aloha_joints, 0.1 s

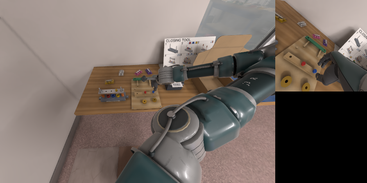R joints 60 125 -88 138 41 -54 89, 248 -497 90, 0 0 -100, 64 -77 0, 25, tips 15 27 124, 23 67 125, 6 67 125, -10 40 66, -21 39 60. Torso joints 629. Base. Head -54 50. Camera 79 -92 570, 39 -50 -77, -80 -59 -2
[1.039, 2.180, -1.533, 2.406, 0.710, -0.945, 1.548, 0.26, 0.015, 0.027, 0.124, 0.023, 0.067, 0.125, 0.006, 0.067, 0.125, -0.010, 0.040, 0.066, -0.021, 0.039, 0.060, 0.629, 0.000, 0.000, 0.000, -0.935, 0.873]

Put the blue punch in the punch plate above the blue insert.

[1.040, 2.172, -1.547, 2.403, 0.692, -0.948, 1.558, 0.26, 0.015, 0.027, 0.124, 0.023, 0.066, 0.125, 0.006, 0.067, 0.125, -0.010, 0.040, 0.066, -0.021, 0.039, 0.059, 0.629, 0.000, 0.000, 0.000, -0.935, 0.873]
